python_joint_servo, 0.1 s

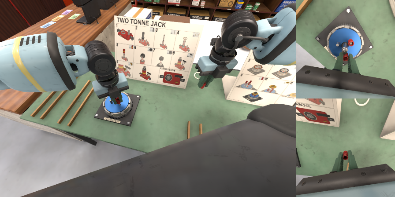R joints 130 71 -96 123 -86 90 -118, 421 -331 137, -1 0 -100, -17 -99 0, 15. L joints 127 17 -102 98 94 -80 88, 483 29 87, 0 0 -100, 14 -99 -1, 15. Torso joints 342. Base. Camera 203 -21 480, 53 -16 -83, -30 -95 0
right.servo_j([2.273, 1.235, -1.676, 2.154, -1.504, 1.580, -2.054])
right.gripper.move(0.015)
left.servo_j([2.221, 0.293, -1.777, 1.704, 1.646, -1.388, 1.535])
left.gripper.move(0.015)
torso.move(0.342)
base.move(0.000, 0.000, 0.000)

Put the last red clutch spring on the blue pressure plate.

right.servo_j([2.278, 1.236, -1.673, 2.155, -1.501, 1.584, -2.054])
right.gripper.move(0.008)
left.servo_j([2.216, 0.287, -1.809, 1.702, 1.635, -1.354, 1.538])
left.gripper.move(0.007)
torso.move(0.341)
